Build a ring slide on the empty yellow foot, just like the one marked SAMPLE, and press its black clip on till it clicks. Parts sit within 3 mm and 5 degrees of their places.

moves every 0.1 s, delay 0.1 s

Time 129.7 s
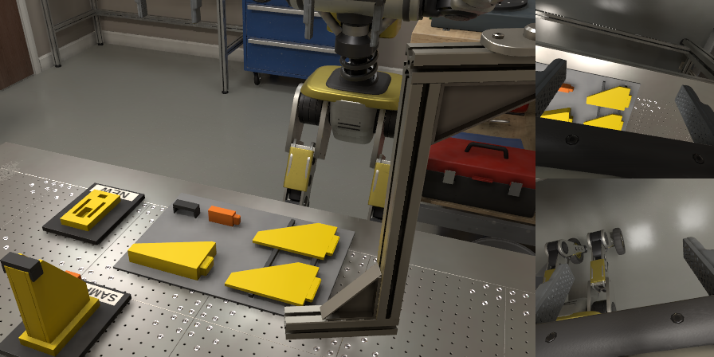C532 R452580523500600500407500536110e441528595 L534582494500600500593500465110e603542477

hold
B504500495
B515500482
B530499465
L498501498 B543498451
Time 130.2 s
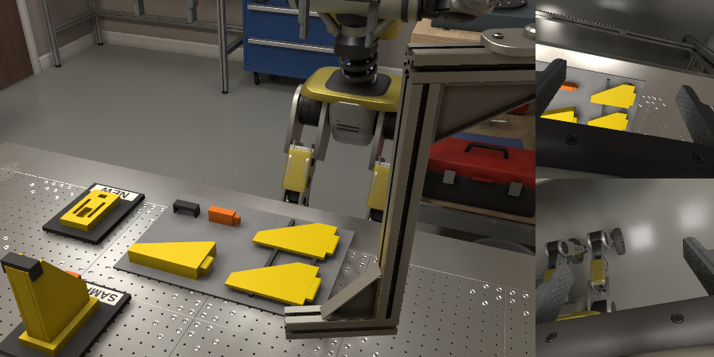C532 R447580524500600500409500541110e440528595 L528581489500600500591500459110e595542469

R498501499 B551497441
B555497436
B554497436
L499500500 B549497442
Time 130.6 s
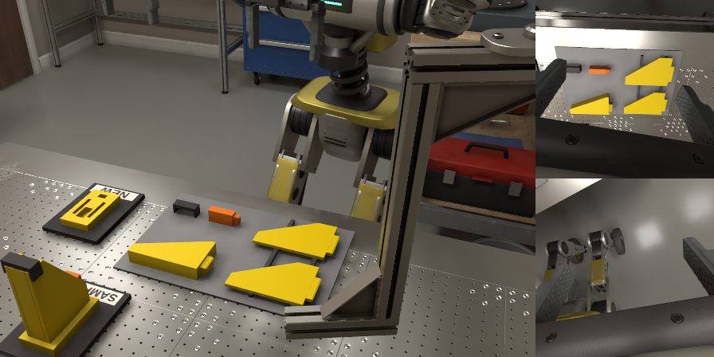C532 R428580524500600500418500557110e435528596 L501582475500600500582500443110e563542442

R500500501 B540498453
B528499467
B513500484
R502499500 L503499500
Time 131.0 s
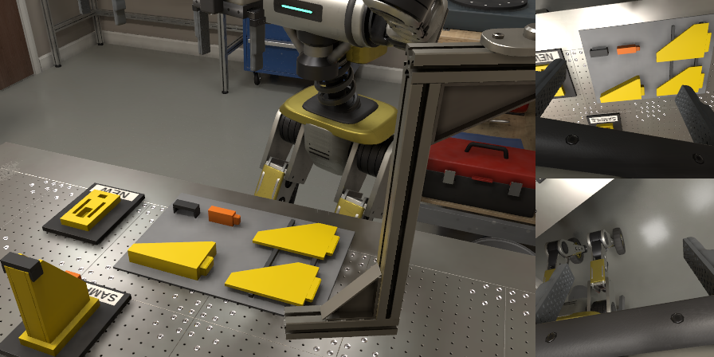C532 R417580526500600500425500566110e432528596 L484582469500600500575500434110e543542430

L503499501
hold
hold
hold
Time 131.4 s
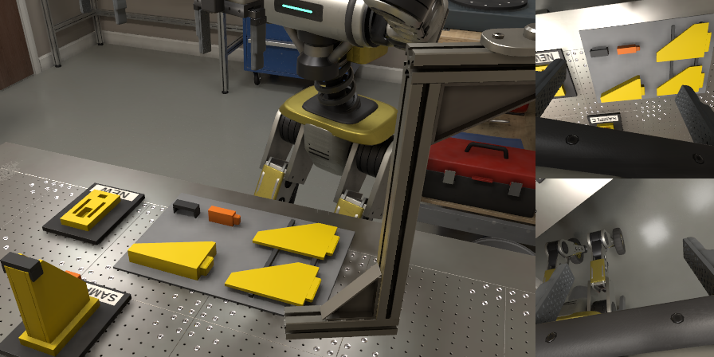C532 R418580526500600500425500566110e433528596 L485582469500600500576500435110e544542430

hold
L501503497499497500495
L503508492499493500500
L505513488498489499500
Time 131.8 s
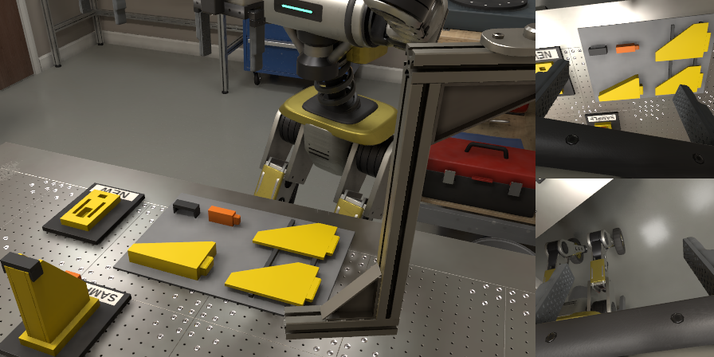C532 R418580526500600500425500566110e432528596 L486583468500600499579500438105e545543429

L506516485497485499500
L506517483496484499500
L507518482496483499500
L507518482497483499500
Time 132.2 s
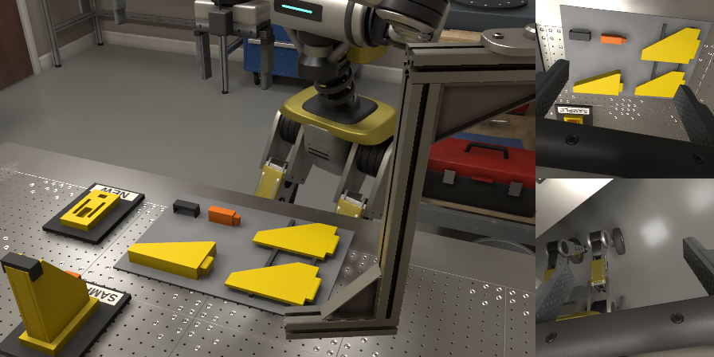C532 R418580526500600500425500566110e432528596 L488591460502600494591495460105e549545427

L507518482497483499500
L507518482496483499500
L507518482496483499500
L507518482496483499500e508503497
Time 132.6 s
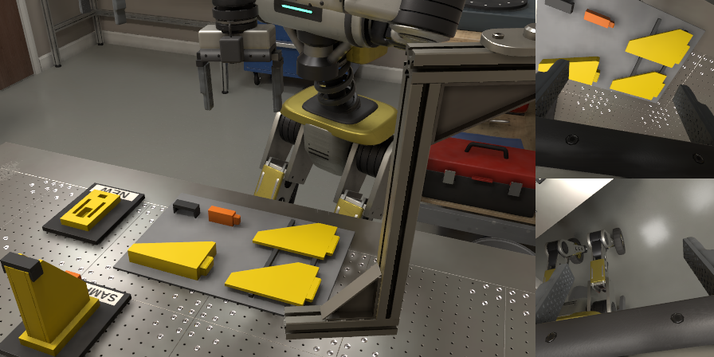C532 R418580526500600500425500566110e432528596 L492599452506599490599492485105e552548425

L507518482496483499500
L507518483496483500500
L507518483497483500500
L507518482497483499500
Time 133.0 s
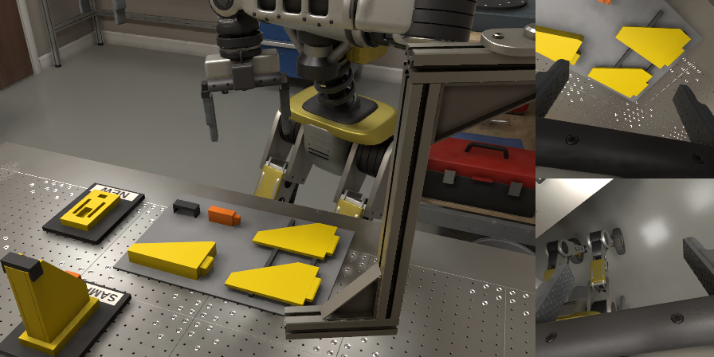C532 R418580526500600500425500566110e432528596 L495607444510599487599491512105e556550424

L507518482496483499500
L507518483496483499500
L508518483496484499500
L508518483496484499500
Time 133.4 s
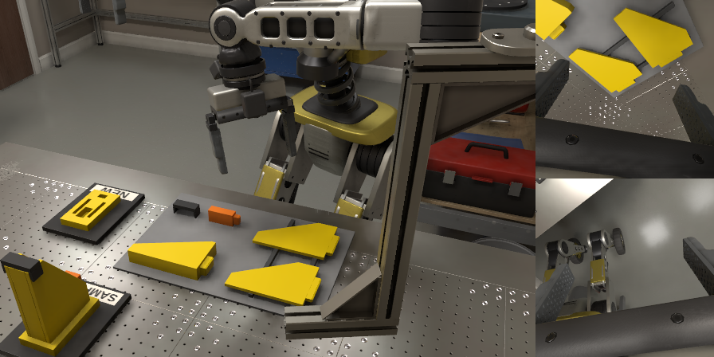C532 R418580526500600500425500566110e432528596 L498615437516598484592491538105e557554422

L507518483497483499500
L507518483497483499500
L507518483496483499500e501504499
L507518482496483499500
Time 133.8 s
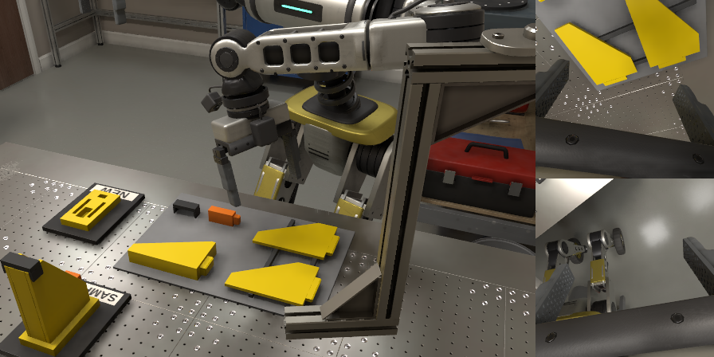C532 R418580526500600500425500566110e432528596 L501623429522596484579492561105e558557421

L507518483496483499500
L508519483496483499500
L507518483496483500500
L507518484496483500500
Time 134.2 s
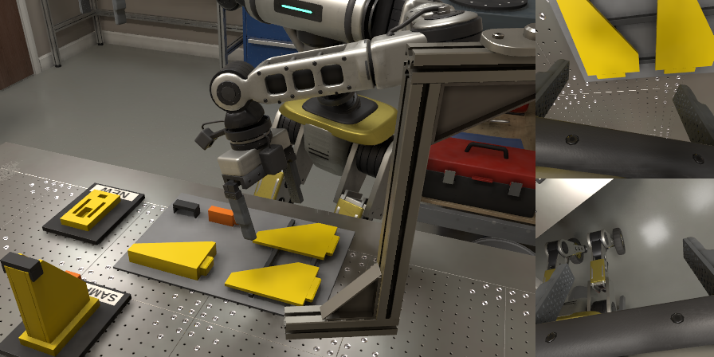C532 R418580526500600500425500566110e432528596 L505632421527595485559496580105e559561421

L508518483496484499500
L508521484497485499500
L509524486497486499500
L508522490498492500500
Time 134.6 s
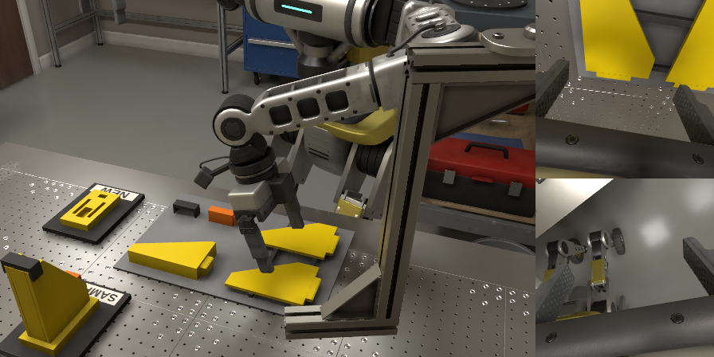C532 R418580526500600500425500566110e432528596 L508641414532594488538499592105e559566420

L506517495499497500500
L503509498
L501503500500500500500
hold
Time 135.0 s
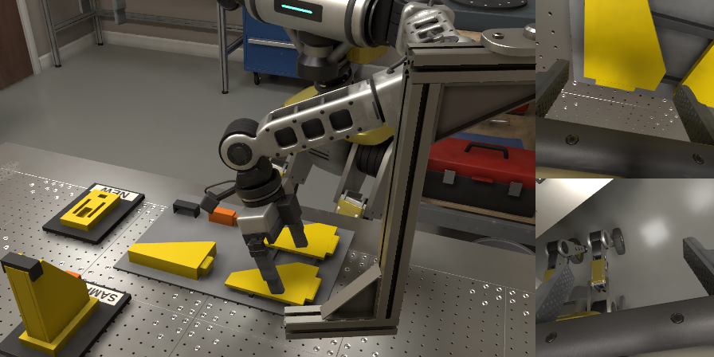C532 R418580526500600500425500566110e432528596 L510646413532594488536500593105e560568420

hold
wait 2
L503507498
L505515497
L506517497
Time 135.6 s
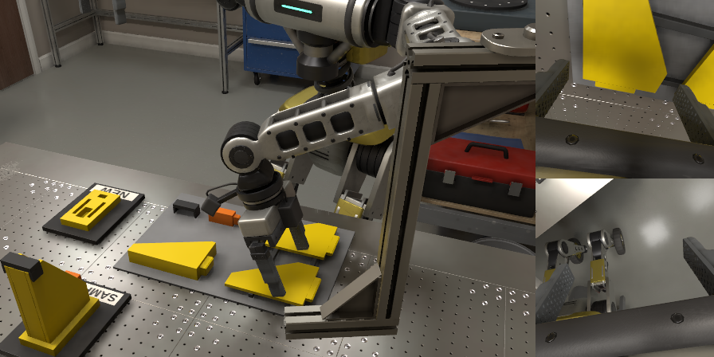C532 R418580526500600500425500566110e432528596 L511649412532594488536500593105e560570419

L505514498
L503508499
hold
hold
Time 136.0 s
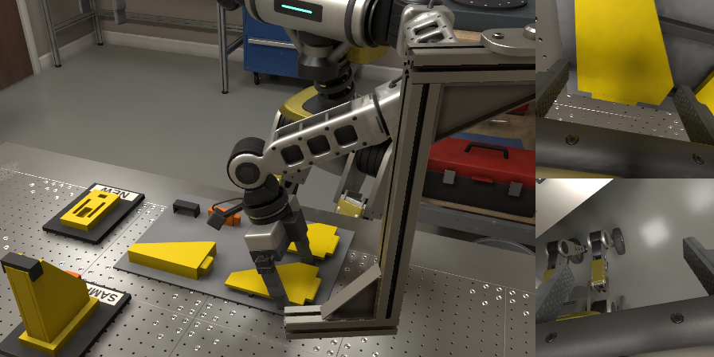C532 R418580526500600500425500566110e432528596 L513653412532594488536500593105e561571419

L500500500500500500460
L500500500500500500460
L500500500500500500460
L500500500500500500490
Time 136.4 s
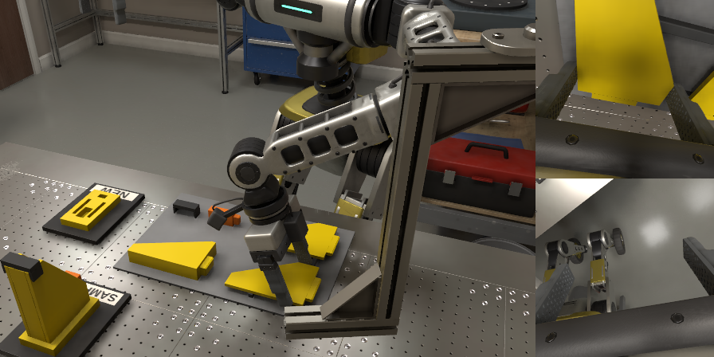C532 R418580526500600500425500566110e432528596 L513653412532594488536500593089e561571419

L500498500500500500490
L500490500500500500490
L500480500
L499477500
L499480500e502486501
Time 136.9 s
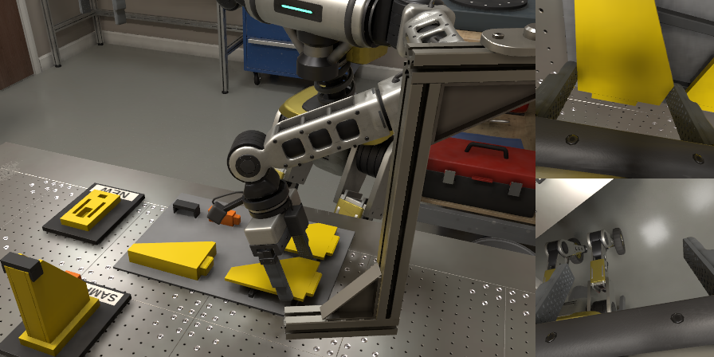C532 R418580526500600500425500566110e432528596 L513647412532594488536500593089e562568419

L500488500e500490501
Le501498500
hold
hold
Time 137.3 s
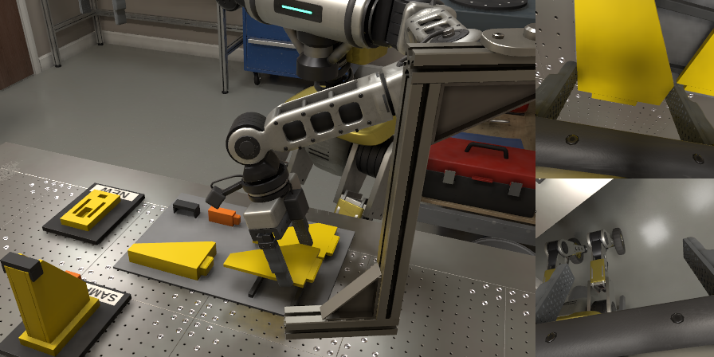C532 R418580526500600500425500566110e432528596 L513643412532594488536500593089e562566419

hold
hold
L492496504501500504500
L482493508503500508500
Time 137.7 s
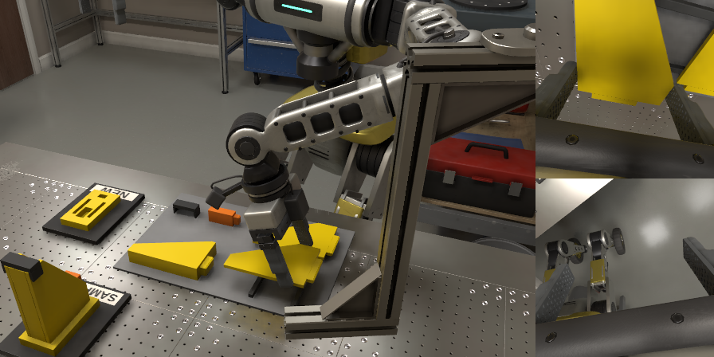C532 R418580526500600500425500566110e432528596 L512643412531594488536500593089e563566419

L473490513504500511500
L465488518506500514500
L461487521506500516500
L461489521507500517500
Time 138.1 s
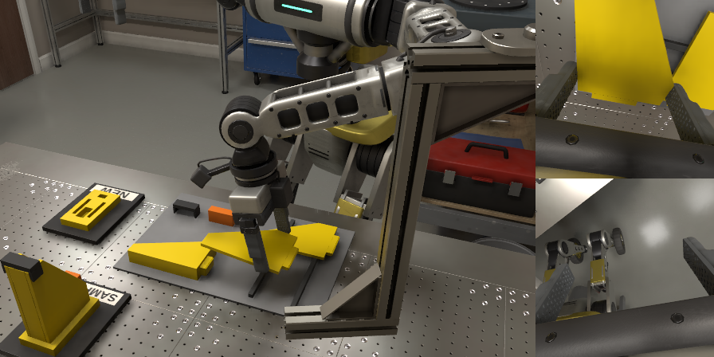C532 R418580526500600500425500566110e432528596 L499638418513599495536500593089e561566420

L461493520507500518500
L461497520507500518500
L461499520506500517500e495508500
L461500520506500517500e494508500
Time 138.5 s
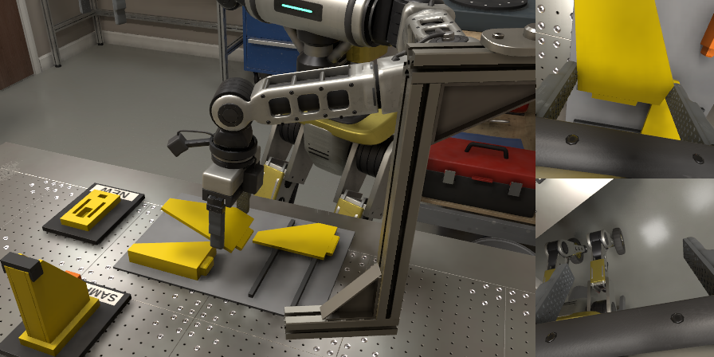C532 R418580526500600500425500566110e432528596 L482636428487599505536500593089e559569420

L462500520507500517500e493510501
L462500519507500517500
L462499519506500518500
L462498520506500518500
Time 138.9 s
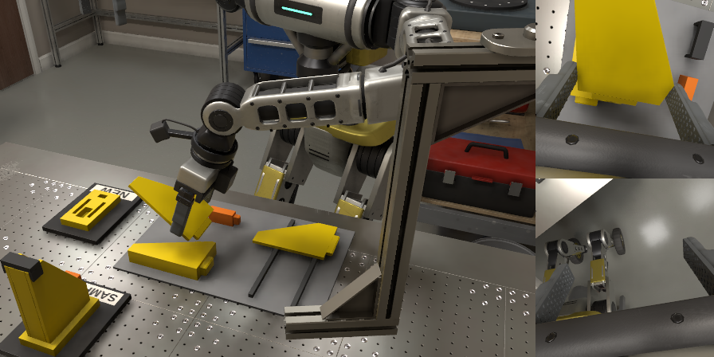C532 R418580526500600500425500566110e433529596 L464635436462591515536500593089e555574420

L463500520507500517500
L463499519507500517500
L463498519506500518500
L463499520506500518500
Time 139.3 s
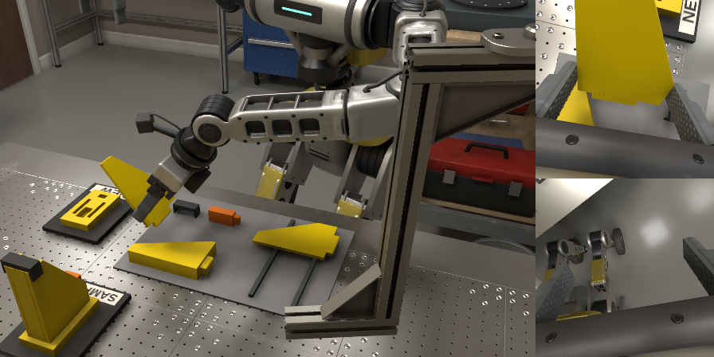C532 R418580526500600500425500566110e433529596 L448635445440576523536500593089e550583421

L463499520507500517500
L463498519507500517500e483521510
L464498519506500517500
L464499519506499517500
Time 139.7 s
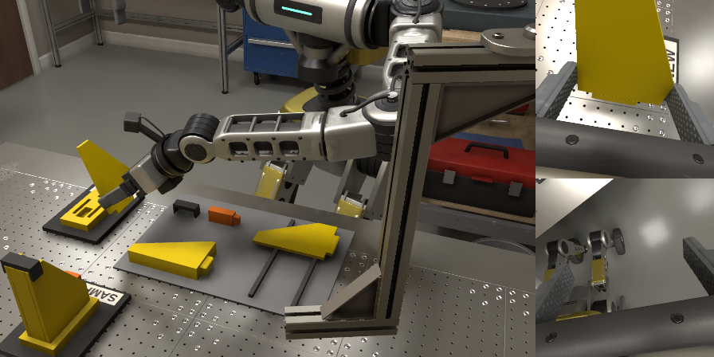C532 R418580526500600500425500566110e432528596 L431634454422555530536500593089e543592426

L464505519506499516500
L466509517504500513500
L475513512502500508500
L485514507
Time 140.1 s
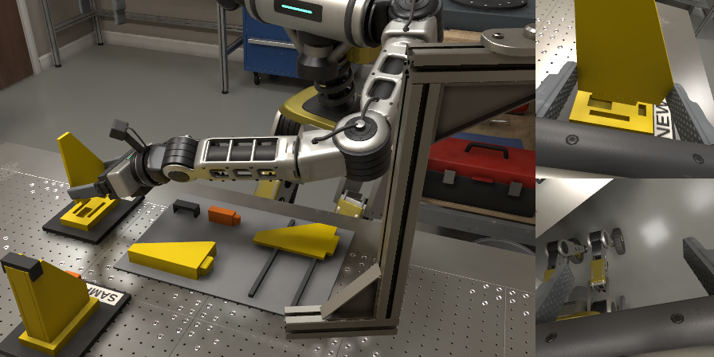C532 R418580526500600500425500566110e432528596 L416636462413536534536500593089e534607436

L493510503500500501500
hold
hold
hold
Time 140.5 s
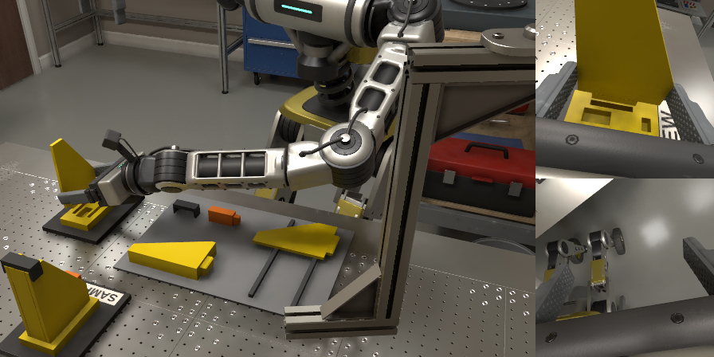C532 R418580526500600500425500566110e432528596 L413639463412534533536500593089e533610439

hold
L501504499
L501508499500500499500
L500508500
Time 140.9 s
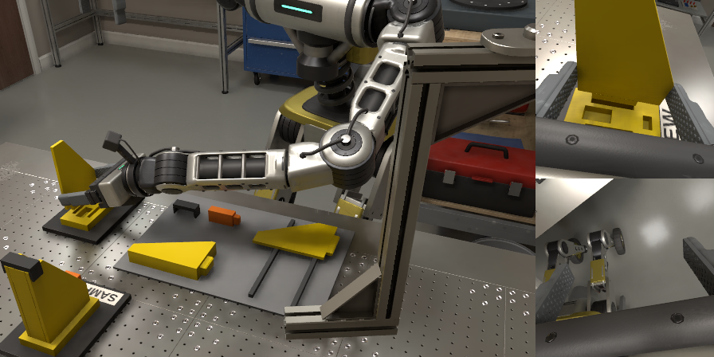C532 R418580526500600500425500566110e432528596 L413641462412535533536500593089e533611439

L500506500
L500507500
L500507500
L500504500
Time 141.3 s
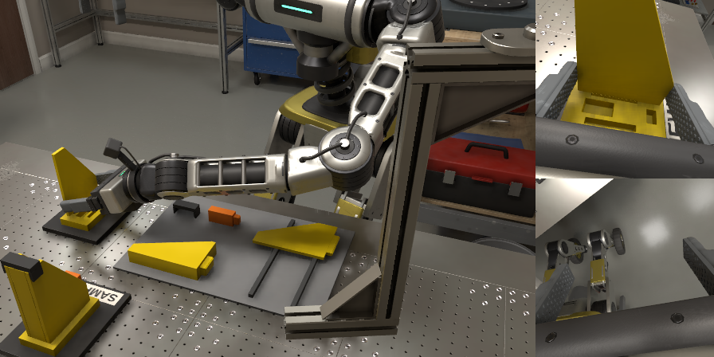C532 R418580526500600500425500566110e432528596 L413644462412535534536500593089e533613441

hold
hold
L500501500500500500511
hold
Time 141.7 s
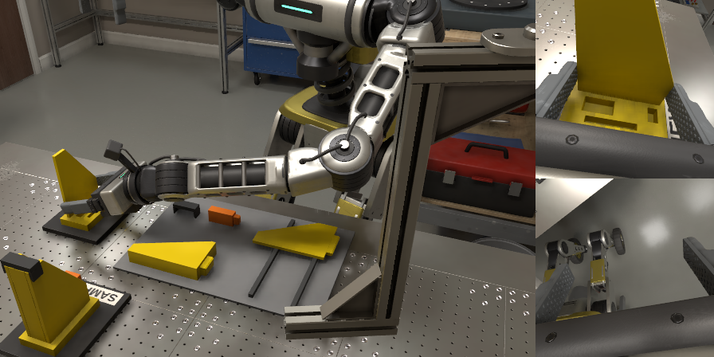C532 R418580526500600500425500566110e432528596 L413644462412535533536500593100e533613441

L500500500
hold
hold
hold
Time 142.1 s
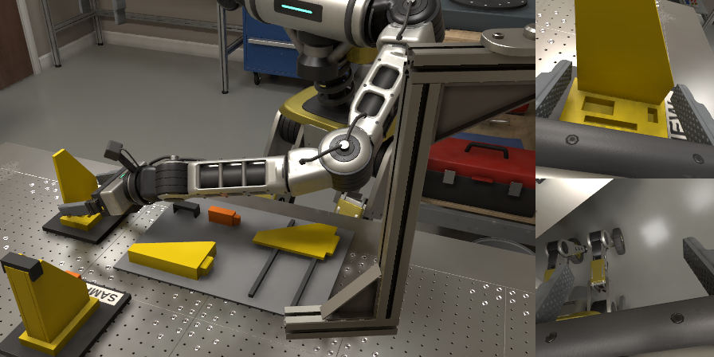C532 R418580526500600500425500566110e432528596 L413644462412535533536500593100e533613441

hold
L508495497
L517490493
L526485488499500498500
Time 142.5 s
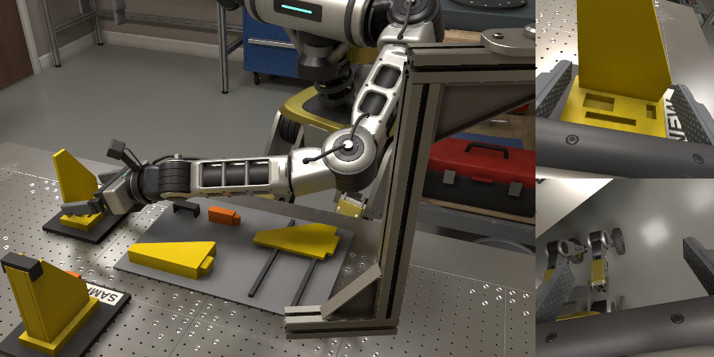C532 R418580526500600500425500566110e432528596 L417642461412535533536500593100e536611437

L531484487498500494488
L527491487496500489500
L520499488495501485500
L516502489494501483500
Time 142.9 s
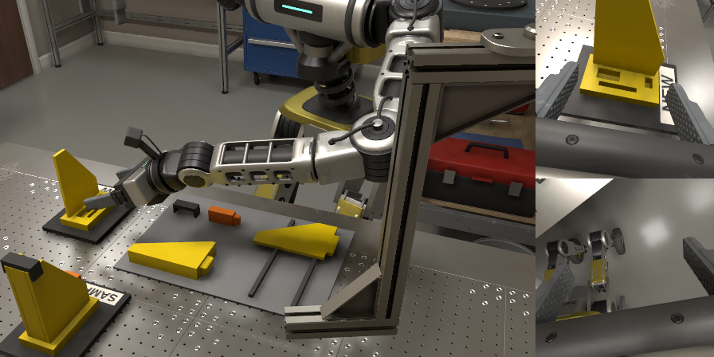C532 R418580526500600500425500566110e432528596 L428638455419549531536500593088e543597427

L516503489494500483500
L516503487493500483500
L516502487493500483500
L516501488494500483500
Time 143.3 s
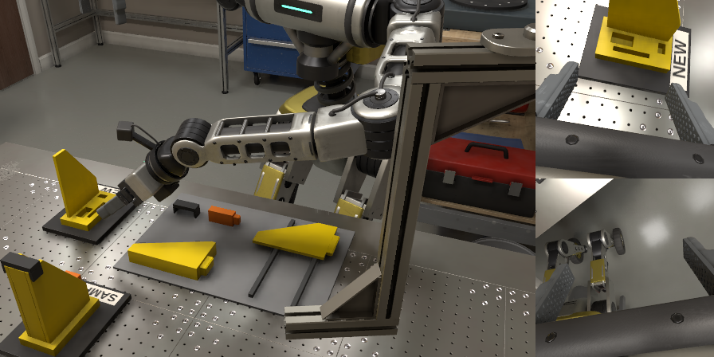C532 R418580526500600500425500566110e432528596 L436639450434571525535500593088e542586425

L517502488494500483500
L517502488493500483500e492478501
L517501488493500483500
L517500488494500483500
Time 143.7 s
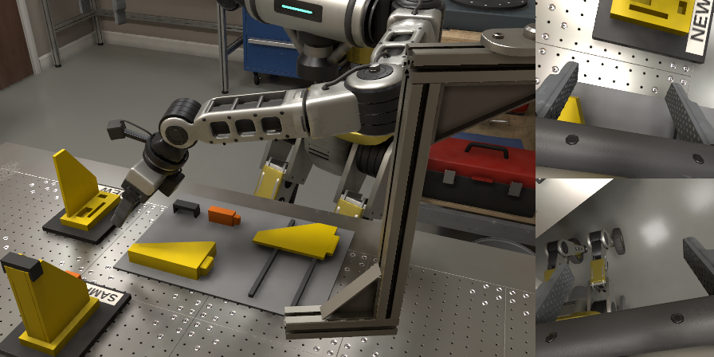C532 R418580526500600500425500566110e433528596 L443640444455588517535500594088e538577425

L517501488494500483500
L517501487493500483500
L517500487493500483500
L518500488494500483500
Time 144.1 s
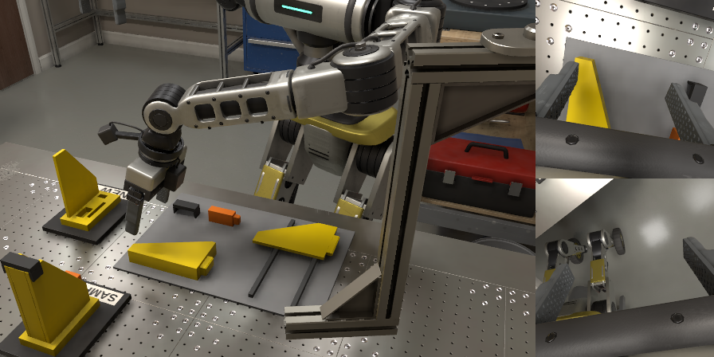C532 R418580526500600500425500566110e433528596 L451640439479598508535500594088e533572428

L518499488494500484500
L518499487493500484500
L518498487493500483500
L518498488494500483500
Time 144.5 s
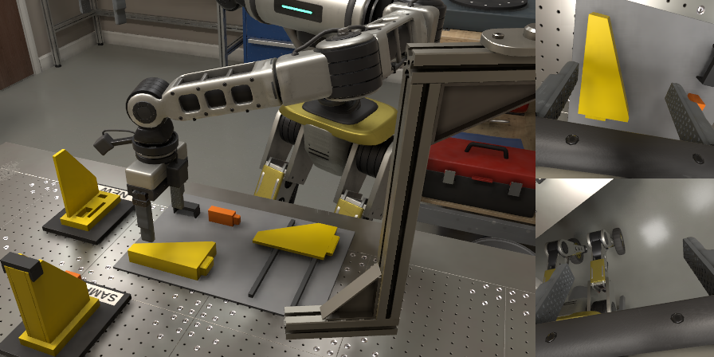C532 R418580526500600500425500566110e433528596 L459640433505600498535500594088e527569431

L517499488494500483500
L518502487494500484500
L518506488494500486500
L514511492496500491500
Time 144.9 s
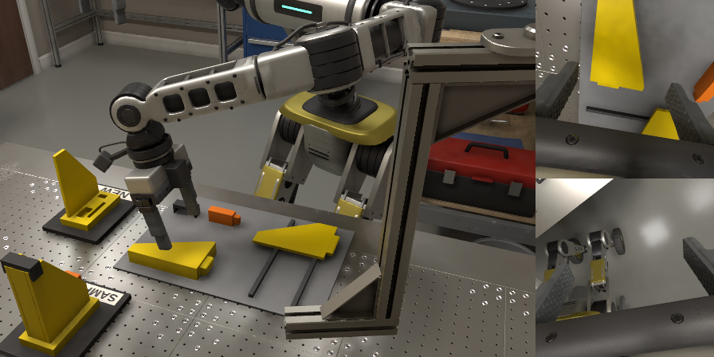C532 R418580526500600500425500566110e433528596 L467641428528595489535500594088e521569435

L509514495498501496500
L504510498
L501503500500500499500
L500500500
